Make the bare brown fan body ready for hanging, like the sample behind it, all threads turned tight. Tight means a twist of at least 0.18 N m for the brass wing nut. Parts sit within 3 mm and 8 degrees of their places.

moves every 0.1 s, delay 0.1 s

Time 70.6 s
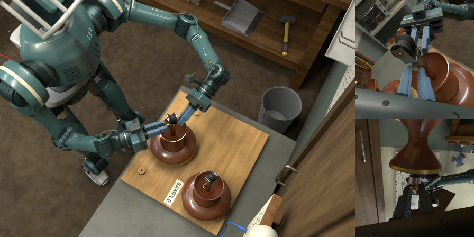C562 R491785391594499535467531589015e389834399 L501786392437540434476571566012e508781496

R499500499445500483500
R499499500445500482500
R499499500446500482500
R499500500445500482500
R500500499445500482500
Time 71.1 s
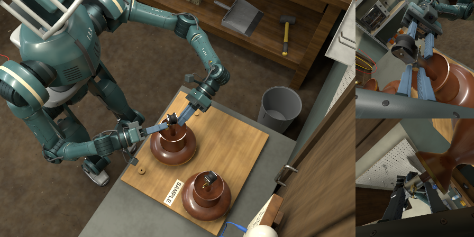C562 R491785391594500535490595528039e382832384 L501786392437540434476571566012e508781496

R500500500446500482500
R500500500446500482500
R500499500445500482500
R500500499445500482500e488479468
R500500500446500482500
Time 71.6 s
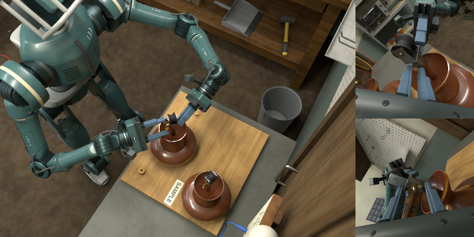C562 R491785391594500535524573436039e376825367 L501786392437540434476571566012e508781496

R500500500445500482500
R500500500446501483500e493475471
R500499500445501482500
R499499500446500483500
R499500500446500483500
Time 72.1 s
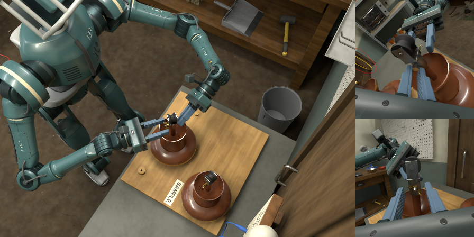C562 R491785391594499534533477409039e372813352 L501786392437540434476571566012e508781496

R500500500446500483500
R500500500445500483500
R500500500445500483500e500482488
R500500501446500483500e500490493
R500500501445500482500e500496497
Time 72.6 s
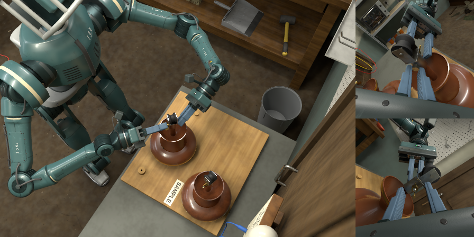C562 R490785391594500535510405472039e371802343 L501786392437540434476571566012e508781496

R500500500446500483500e500499499
R500500500446500483500e500500500
R500500500446500483500e500500500
R500500500445500483500e500500500
R500500500444500482500e500498499
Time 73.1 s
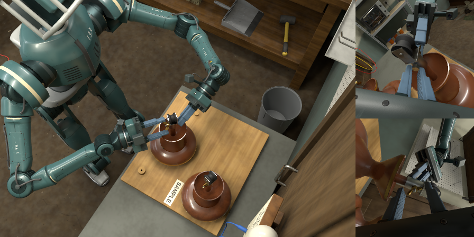C562 R490785391594499535476426563039e371801343 L501786392437540434476571566012e508781496

R500499501446500482500
R499500500446501483500
R499500500448500484476
R500500500462500488500
R500500500479500493500
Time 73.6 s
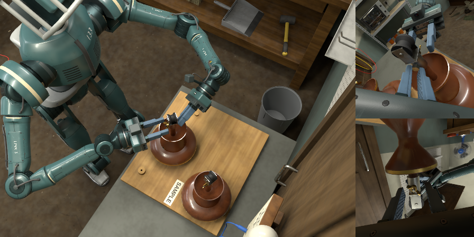C562 R490785391594500535466521592038e371796340 L501786392437540434476571566012e508781496

R500500501491500497500
hold
hold
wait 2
R500500500522500507500
R500500500544500514500
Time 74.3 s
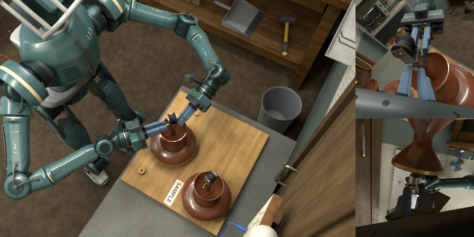C562 R490785391594500535468541586015e372794339 L501786392437540434476571566012e508781496

R500501500553500517500
R500501500555500517497
R500501500554499517496
R500501500554499517490
R500500500554499518503
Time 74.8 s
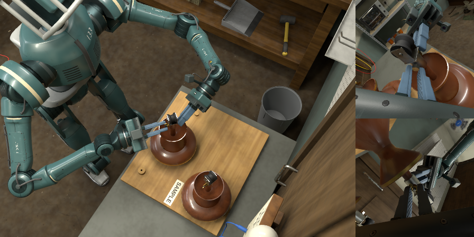C562 R490785391594499535469450581012e371803344 L501786392436540434476571566012e508781496

R500501500553500517500
R500500500553500517500
R500500500554500517500
R500500500553500517500
R500501500553500517500
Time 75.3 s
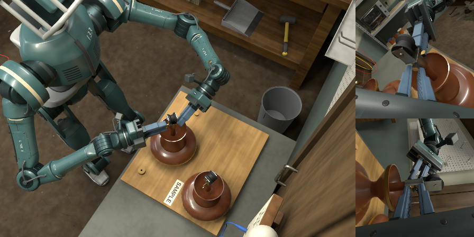C562 R490785391594500535499400501015e372815355 L501786392437540434475571566012e508781496

R500501500554500517500
R501500500554500517500
R501500500554500518500
R500501500554500518500
R500501501554500518500
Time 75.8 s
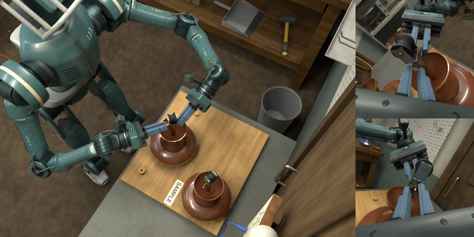C562 R490785391594500535530447420015e377827371 L501786392437540434476571566012e508781496

R500501501554500517500
R500500501553500517500
R501501501553500517500
R501500501554499518500
R500500501554499518500e518504533
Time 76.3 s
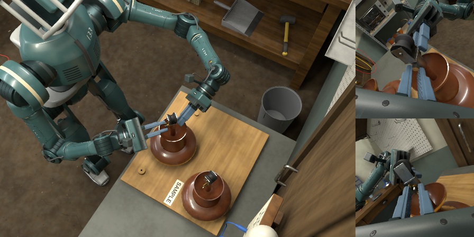C562 R490785391594499535531546417015e383833388 L501786392436540434476571566012e508781496

R500499501554500518500
R500499501554500518500e511501520
R501499501554500517500e504500506
R501500500555500517500e502500503
R501500499554500518500e502500503
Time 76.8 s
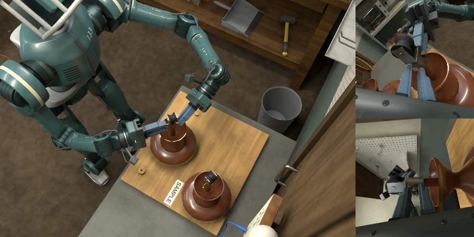C562 R490785391594500535503600494016e389834400 L501786392436540434476571566012e508781496

R501500499554500518500e501500500
R501500498554500518500e498500496
R501501498555501518500e498500496
R501502498555500519500e501500500
R501503497552500518494e501500501
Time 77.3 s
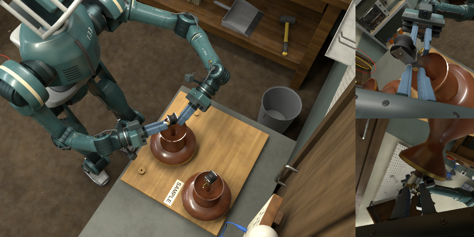C562 R490784391593499535472558577019e389834399 L501786392437540434475571566012e508780496

R501505497533500513500
hold
R502508496
hold
R502508496500501502508
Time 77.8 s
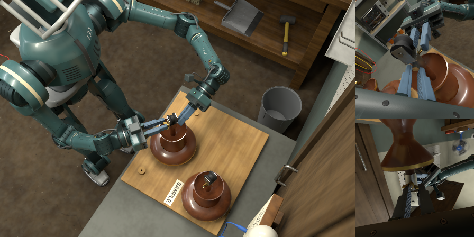C562 R490783392593497536465509593017e390834400 L501786392437540434476571566012e508781496

hold
hold
R502508495477501496522
R503509495455502488500
R504508491445503484500
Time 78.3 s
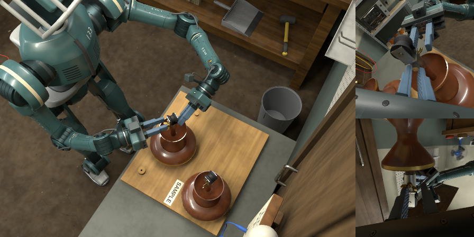C562 R490784392593498537465530589028e389834399 L501786392437540433475571566012e508781496

R505505492445502483500
R502502498443501482500
R501502498445501482500
R500501499445500482500
R500500500445500483500e485487466
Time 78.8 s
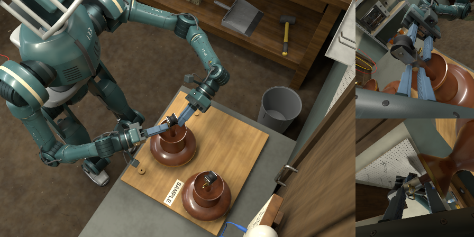C562 R491786390594499535493598520039e381832382 L500786391436540434475571566012e508781496

R500499501445500483500
R500499501445500482500
R500500501446500482500
R500499500446500482500e490480470
R500499500445500482500
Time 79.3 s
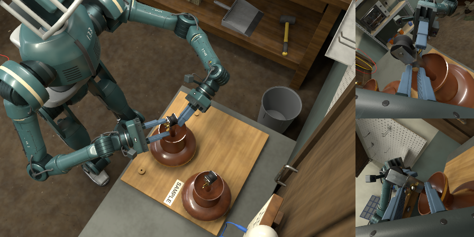C562 R491786390594500535526567431039e375824366 L500786391436540434475571566012e508781496

R500499500445500482500e492475470
R500499501446500483500
R500499501445500483500e495474475
R500499502445500482500
R500499501446500482500
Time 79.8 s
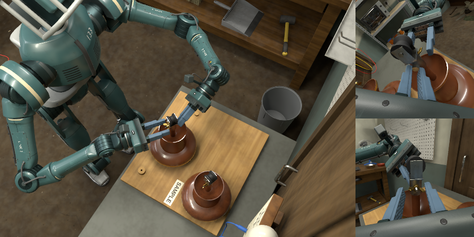C562 R491786391594500535533469411039e372811351 L500786391436540434475571566012e508781496

R500499501446500483500e499476482
R500499501446500483500
R500499501446500483500e500487491
R500500501447500483500e500497498
R500500500446500483500e500500500
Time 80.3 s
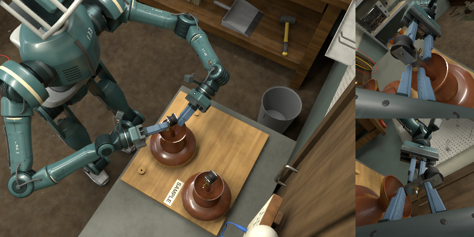C562 R491785391594500535507402480039e372801343 L500786391436539434475571566012e508781496

R500500500448500483476e500500500
R500500500463500488500
R500500500479500493500
R500500500491500497500e500501501
hold
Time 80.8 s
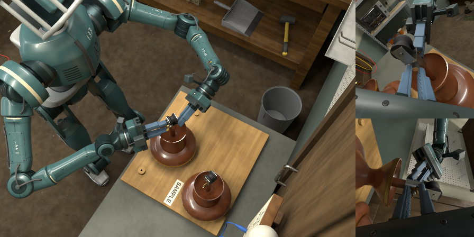C562 R491785391594499535483412544016e372800342 L500786391436539434475571566012e508781496

hold
hold
R500500500521500507500
R500500500542500514500
R500500501551500516500
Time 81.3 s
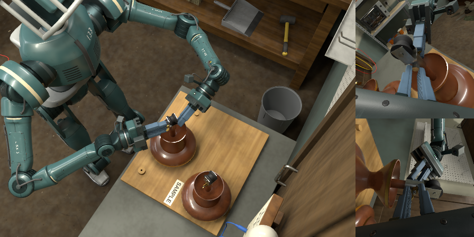C562 R491785391594500535490404527015e372802343 L500786391437539434475571566012e508781496

R500500501549500515500
R500501501530500509500
R500501500
hold
R500500500500500500500 L500500500
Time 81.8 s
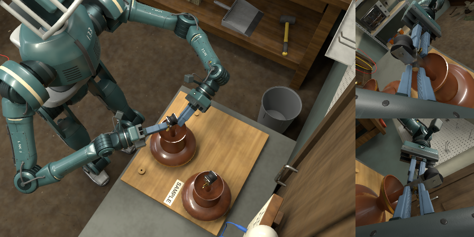C562 R491785391594499535509404473015e372810350 L500786391437540434475571566012e508781496

hold
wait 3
R501500500505499502500 L500500500500499500500
R501500499511498504500 L500500499500498500500
R501500498513498505500 L500500498
R500501497513498504500 L500499498500498500500
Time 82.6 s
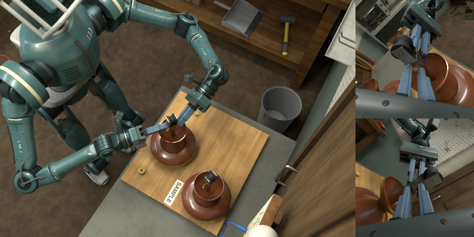C562 R491785391593499536512407466015e372810349 L500786391437540433475571566012e508781496

R500501498511499503500
R500500498508499503500 L500499498
hold
hold
hold
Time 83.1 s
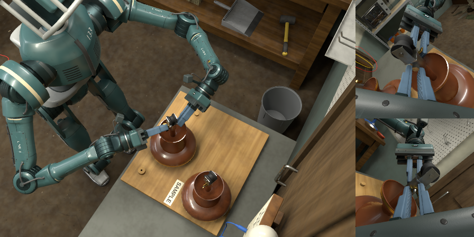C562 R491785390592499538519414452015e372809349 L500786391438540432474571566012e508781497

hold
R500500499508498502500
R501501499517496504500
R501501498520497506500
R500500499521499507500
R500500500522499508500
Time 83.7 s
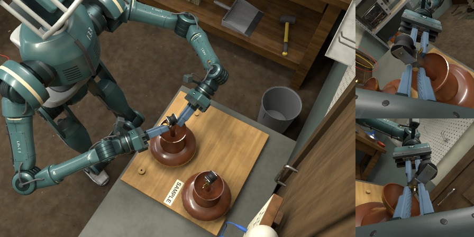C562 R491785390591497541526426438015e372808348 L500786391438540432474571566012e508781497

R500500500521499508500 L499499497499499500500
R500501500514499506500
hold
hold
R500500500501500500521
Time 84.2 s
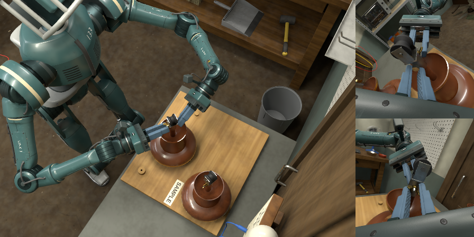C562 R491785390591497542534448422018e372811350 L500786391439540432473570566012e508781497

hold
R500500499
L499499498
hold
L499499498500501500500
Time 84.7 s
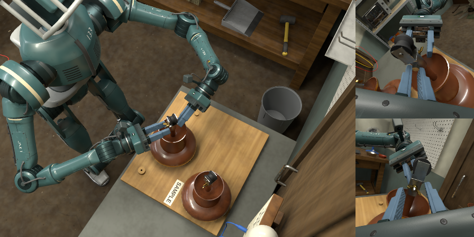C562 R491785390591497542534449421039e372811350 L500786391439540432474571565012e508781497

L499499498500503501500
L499499497500505501500
L499499497499505500500
hold
L499499498
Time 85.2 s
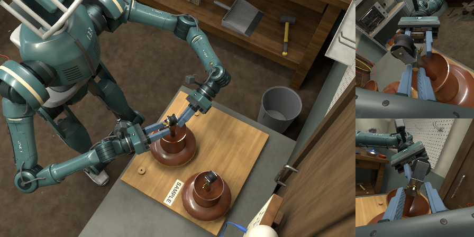C562 R491785390591497542534449421039e372811350 L501786391435540436477571567012e508780494

hold
hold
L499499498500500500518
hold
hold
hold
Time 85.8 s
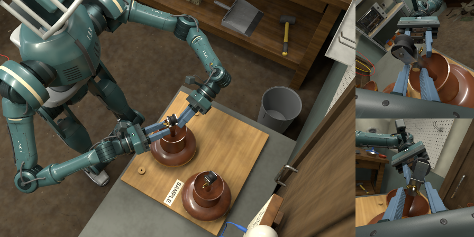C562 R491785390591497542534449421039e372811350 L500786390434540436478571567026e508780493

R494500498500500500503 L504497504500500500506
R484500494 L512493511
R474499490500500500505 L520487518500500500508
R467497487 L525481523
R463494485500500500508 L527476525500500500511
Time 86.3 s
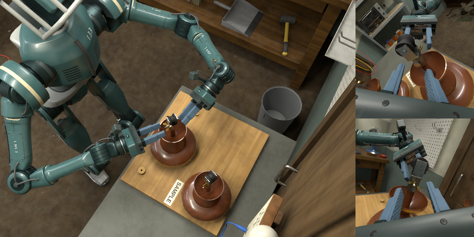C562 R485785387591497542534449421047e365808348 L505783394434540436478571567044e509779495

R460489484 L529472526
R464488485500500500505 L526472523500500500507
R471490488 L521477519
R482493493 L513486512
R492497497 L506493505
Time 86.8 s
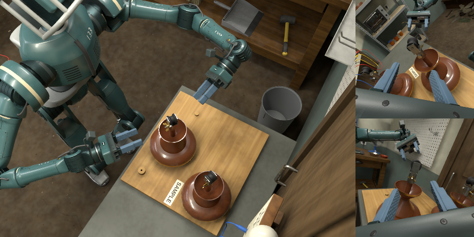C562 R467781379591498541534449421060e345800347 L518770407435540436478571567059e511771499

L501499501
hold
hold
hold
hold
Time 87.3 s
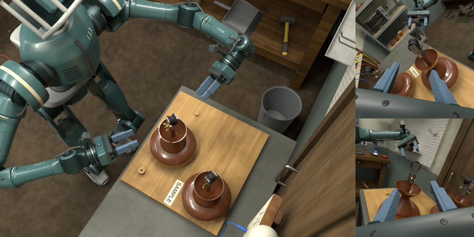C562 R465780378591497542534449421060e343800347 L519768409435540436478571567059e511770500

hold
hold
hold
hold
hold
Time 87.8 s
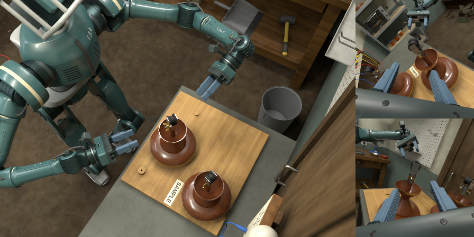C562 R465780378591497541534449421060e343800347 L519768409435540436478571567059e511770500

done
